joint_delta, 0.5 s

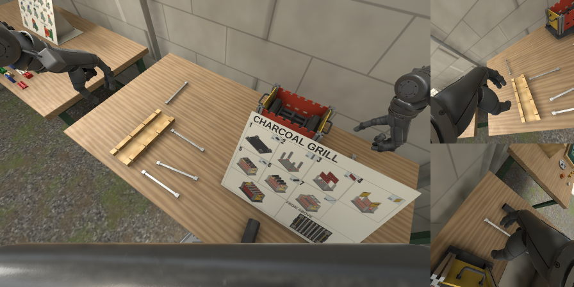R joints 89 73 -107 90 81 -83 144, 406 -497 939, 23 31 -92, -54 -75 -39, 67, tips 15 6 125, 24 87 125, 6 88 126, -10 40 66, -21 39 60. L joints 113 75 -109 117 84 -55 21, 440 299 1103, 0 0 -100, -92 40 0, 40, tips 15 -20 124, 24 -74 125, 6 -75 126, -10 -40 66, -21 -39 60. Torso joints 379. Base. Head 0 58. Camera 61 0 1456, 53 0 -85, 0 -100 0

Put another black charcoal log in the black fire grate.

R425631485459506633332501t500500500i500501501m500500500r500500500l500500500 L500500500500500500500501t500500500i500500500m500500500r500500500l500500500 B500500500
